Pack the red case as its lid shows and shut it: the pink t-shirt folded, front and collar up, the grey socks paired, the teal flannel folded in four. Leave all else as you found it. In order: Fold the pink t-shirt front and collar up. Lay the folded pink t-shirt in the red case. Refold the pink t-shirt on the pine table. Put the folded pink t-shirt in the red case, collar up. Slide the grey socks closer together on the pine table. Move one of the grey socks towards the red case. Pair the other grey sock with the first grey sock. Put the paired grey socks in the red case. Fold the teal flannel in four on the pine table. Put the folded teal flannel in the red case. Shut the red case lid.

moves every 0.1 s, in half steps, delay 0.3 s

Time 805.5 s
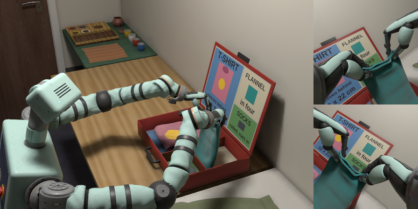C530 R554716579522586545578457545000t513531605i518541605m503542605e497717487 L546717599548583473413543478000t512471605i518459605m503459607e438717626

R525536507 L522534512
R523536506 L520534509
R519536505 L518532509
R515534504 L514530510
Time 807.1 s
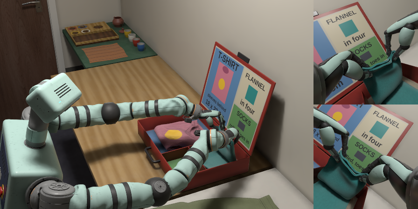C530 R568740585523586546577455545000t513531605i518541605m503542605e493724497 L560740605550582473414545477000t512471605i518459605m503459607e444724615

hold
hold
R496492493 L492490498502500501500
R492482490 L488480497
R487468488498500501500 L483466495
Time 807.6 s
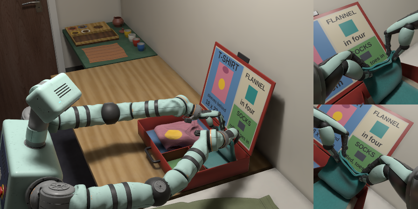C530 R568740585523586546577455545000t513531605i518541605m503542605e493724497 L560740605550582473414545477000t512471605i518459605m503459607e444724615

R482458489 L479454494500500500500
R480454489e507480489 L477452494499500502500
R480454489499500502500 L476454496
R481458487 L477456494e494480515
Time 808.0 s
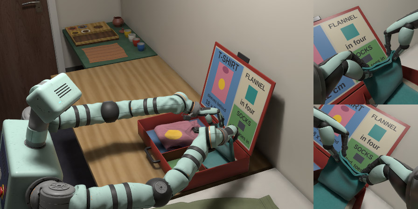C530 R566734584523586546578456545000t513531605i518541605m503542605e494722495 L558734604549583474413545478000t513471605i518459605m503459607e443722618

R480462489 L477458494
R478462488 L475460493
R476462488 L473462493
R477462486 L471462492
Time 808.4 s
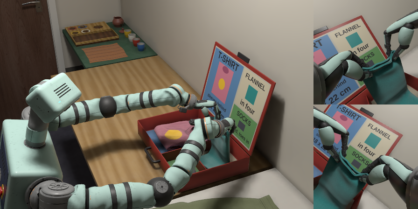C530 R562725582522586546578457545000t512531605i518541605m503542605e495719491 L554725602549583474413544477000t513471605i518459605m503459607e441718622

R475464485 L471464491
R477470486 L473468493
R478474488 L475472493
R478476488 L477476494
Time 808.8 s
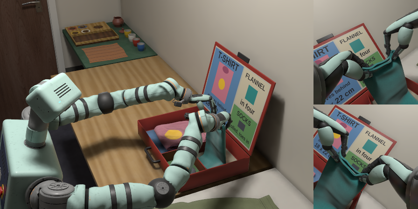C530 R556717580522586546578457545000t512531605i518541605m503542605e496717487 L548718600549583474413544477000t513471605i518459605m503459607e439716626

R478478488 L477478494
R478480488 L475478493
R478482488 L475480493
R480484489 L477482494
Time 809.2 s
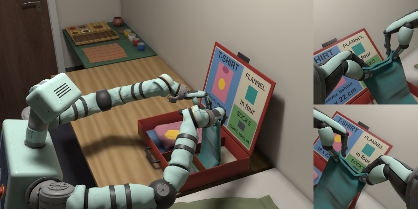C530 R552712578522586546578457545000t512531605i518541605m503542605e497715485 L543713598549583474413544477000t513471605i518459605m503459607e437715628

R482486489 L479486494
R484490490 L483488495
R488494491 L485490496
R489496493 L486494498
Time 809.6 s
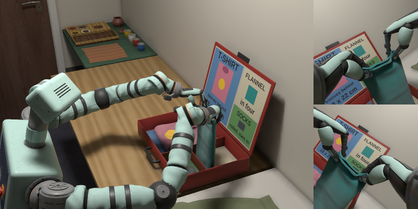C530 R547709576522586546578457545000t513531605i518541605m503542605e497715482 L539710596549583474413544478000t513471605i518459605m503459607e435714630

R491498494 L488498499
R493500494 L490498499
R496500493 L492498500
R498502493 L494500500
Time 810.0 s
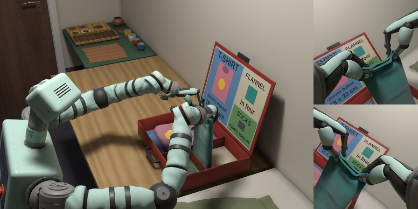C530 R545709575522586546578457545000t512531605i518541605m503542605e497715481 L536709595549583474413544478000t513471605i518459605m503459607e434714632

R497504495 L494500500
R499506496 L496502501
R501508496 L497506503
R501512498 L499512504
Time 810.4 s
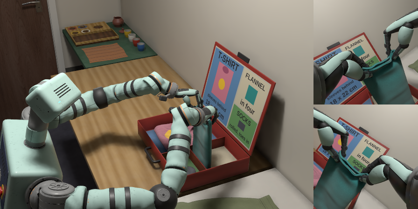C530 R544710575522586546578457545000t513531605i518541605m503542605e498716480 L535710595549583473413544478000t513471605i518459605m503459607e433715632

R501514498 L499514504
R501514496 L497512503
R503512497 L499510502
R506510500 L503508505
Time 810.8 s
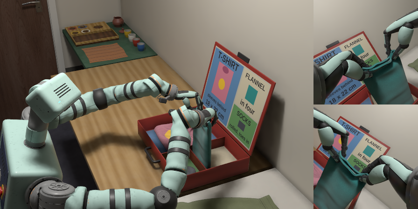C530 R544712575522586546578457545000t513531605i518541605m503542605e497717479 L535713595549583473413544478000t513471605i518459605m503459607e433717633

R512508501 L508504508
R519506505 L518502511
R525506507 L524502512
R527506507 L524504512
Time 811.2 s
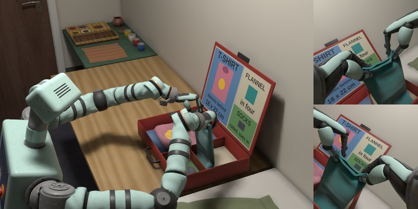C530 R545715575521586546578457545000t513531605i518541605m503542605e497719480 L537715595549583473413544478000t513471605i518459605m503459607e433718632

R527506507 L524504512
R527506507 L524504512
R527508507 L523506514
R527512507 L524508512
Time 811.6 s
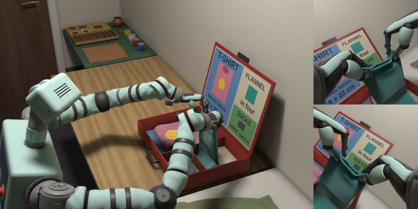C530 R551717577521586546578457545000t513531605i518541605m503542605e497718483 L543717598548583473413543478000t513471605i518459605m503459607e436718629

R527512507 L524510512500500500500
R525512507 L522510512
R521512506 L518508511
R515508504 L512506509
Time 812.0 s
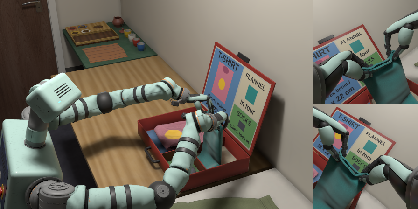C530 R557719580521586546578457545000t513531605i518541605m503542605e496718488 L548719600548583473413543478000t513471605i518459605m503459607e439717625

R510504501 L506504508
R504502499 L503500505
hold
hold
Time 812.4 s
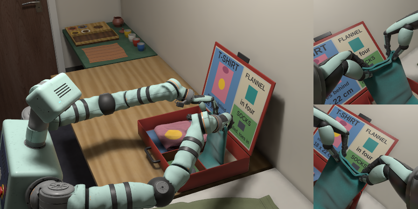C530 R560721581521586546578457545000t513531605i518541605m503542605e496717491 L552721602548583473413543478000t513471605i518459605m503459607e441717623

hold
hold
hold
hold
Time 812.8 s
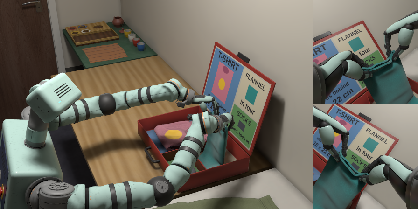C530 R561721582521586546578457545000t513531605i518541605m503542605e496717491 L552721602548583473413543478000t513471605i518459605m503459607e441717622

R505498497501500498500 L499498504
R509498498 L504496507
R510498501 L508494508
R512498501 L510494509
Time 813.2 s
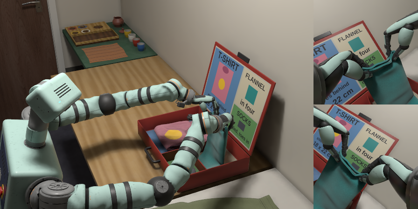C530 R561721582522586546578456545000t513531605i518541605m503542605e496717491 L553721602548583473413543478000t513471605i518459605m503459607e441717622

R514500502 L512496509
R514500502 L512496509
R514502502 L510500509
R514506502 L510504509
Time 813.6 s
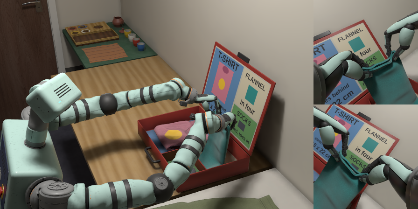C530 R564721583521586546578456545000t513531605i518541605m503542605e495716494 L556721603548583473413543478000t513471605i518459605m503459607e443715619

R513514499 L511510507
R513518499 L510514509
R513520499 L507518506
R508520500 L502518507
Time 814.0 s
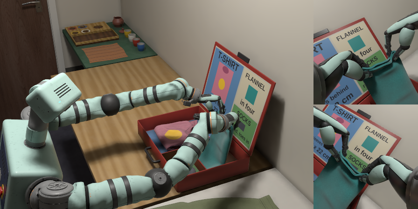C530 R567723584521586546578456545000t513531605i518541605m503542605e494715498 L559723605548583473413543478000t513471605i518459605m503459607e446714615

R504522499499500498500 L498520506501498498500
R503524497 L497522503
R503524497499502496500 L497524503501500498500
R501524496 L495522503
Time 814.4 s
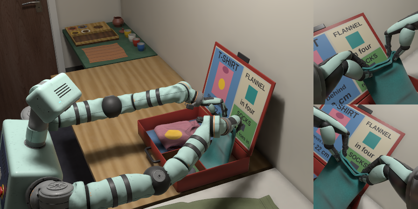C530 R569727585522586546578456545000t513531605i518541605m503542605e493715501 L561727605549583473413544478000t513471605i518459605m503459607e447715612

R500520494501500498500 L493518502501500498500
R500514494 L494512500
L494504500
hold
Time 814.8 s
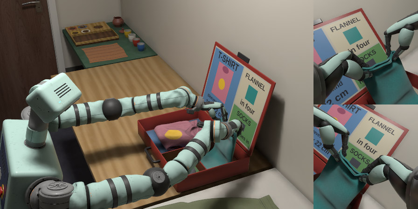C530 R570732586523586546577455545000t513531605i518541605m503542605e492718501 L562732606549583473413545478000t513471605i518459605m503459607e447717612

hold
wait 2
R494508492 L489502501502498499500
R490514491500502500500 L485508500
R490518491 L485516500
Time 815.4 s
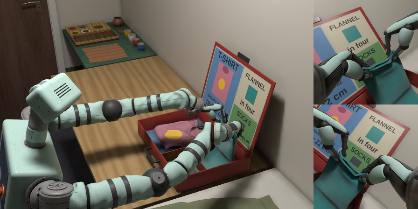C530 R571733586523586546577455545000t513531605i518541605m503542605e492718501 L562733606549583473413545478000t513471605i518459605m503459607e447718611

R490524491 L485520500
R490526491 L486522498
R488524489e503514490 L486522498
R488522489e503512488 L484520498
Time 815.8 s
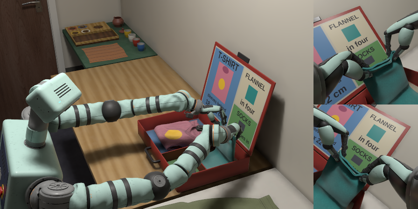C530 R569736585523585546577455545000t513531605i518541605m503542605e493722499 L561736605550582474414545478000t513471605i518459605m503459607e445721614

R487520488 L480518497e490512514
R483520487 L478516496499500502500e490512516
R481516487498500501500 L476514496
R481518487 L474516495
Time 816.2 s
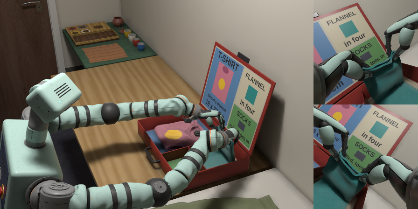C530 R567741584523585546577455545000t513531605i518541605m503542605e493725495 L559741604550583474414545478000t513471605i518459605m503459607e443725617

R481518487 L474514495499500502500
R481520487498502501500 L476516496
R481520487497502503500 L476518496499500504500
R481522487497500503500 L476518496
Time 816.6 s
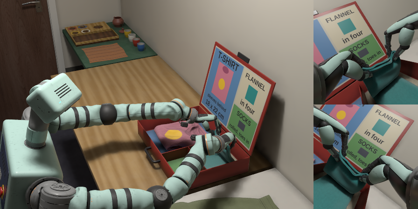C530 R563745583522586546578456545000t513531605i518541605m503542605e494730490 L555745603549583474413544477000t513471605i518459605m503459607e440729621

R483520487 L478516496499500502500
R487516488499500502500 L482512497499500504500
R490510491499500502500 L485508500
R494506492498500501500
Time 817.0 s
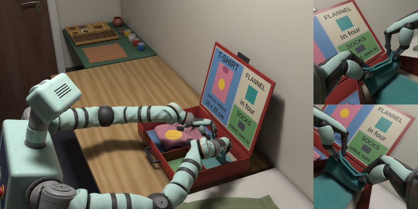C530 R559750581521587545579458545000t513531605i518541605m503542606e493733487 L551750601548584473412542477000t513471605i518459605m503459607e437733623

L495498503
L495498503
hold
hold
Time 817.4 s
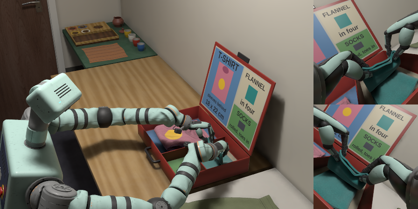C530 R557752580519587545579459545000t513531605i518541605m503542605e493734486 L549752601546584473412541477000t513471605i518459605m503459607e436734624

R507492498 L502488507
R515484500501500498500 L508480508499500498500
R518476501 L512474509
R520472503501500496500 L515470512501500498500
R522470504 L517466513503500497500
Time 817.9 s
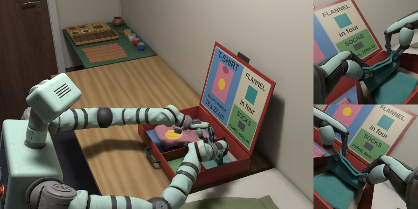C530 R558751581519587545579459545000t513531605i518541605m503542605e494733487 L550750601546584472412541477000t513471605i518459605m503459607e437733623

R522470504499502496500 L517468513503500497500
R522472504499502496500 L517468513501500496500
R522476504 L515470512
R520478503501500496500 L515474512
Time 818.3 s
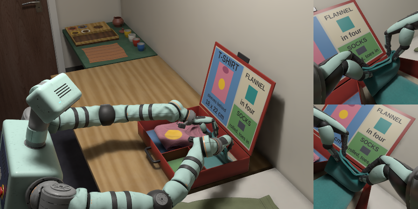C530 R563745583520587546578458545000t513531605i518541605m503542605e494728492 L554745603548583472412542477000t513471605i518459605m503459607e441728620

R520478501 L515476512503498497500
R518484501 L514480510
R515490500499502496500 L510486509
R511498499 L506496508501500498500
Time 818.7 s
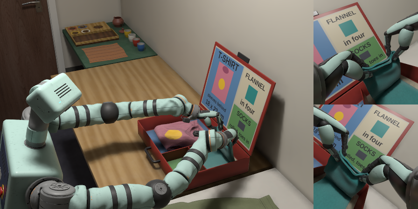C530 R568740585522586546578456545000t513531605i518541605m503542606e493722497 L559739605549583472413544478000t513471605i518459605m503459607e444722615

R507508498 L502504507
R505516495 L500514506
R503520495 L498518506
R502524494 L495520503
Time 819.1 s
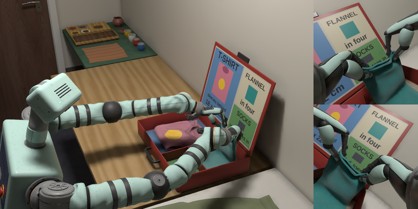C530 R571738586523586546577455545000t513531605i518541605m503542605e492720502 L563738606550582473413545478000t513471605i518459605m503459607e447720610

R500524494 L493520502
R494522492 L489520501
R488520489498500501500 L484518500499498502500
R485520488 L480518499
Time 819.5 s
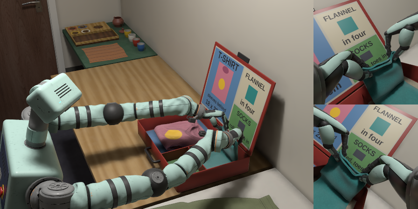C530 R573743586523586546577455545000t513531605i518541605m503542606e490721505 L564743607550582473414545478000t513470605i518459605m503459607e449720607

R481520487 L476518496
R479520486 L472516495
R479518486499502502500 L472516495499500502500
R477518484e504516478 L472516495e486514521
